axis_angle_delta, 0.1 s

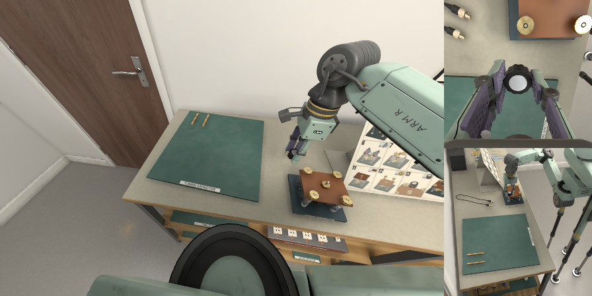R 556 -166 152, 0 1 -100, -100 5 0, 33. Base. Camera 235 12 494, 67 10 -74, 15 -99 0

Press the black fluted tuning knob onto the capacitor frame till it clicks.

position: -2.6 -4.8 0.1; rotation: -0.44 0.26 0.86 0.5; gripper: 2.0
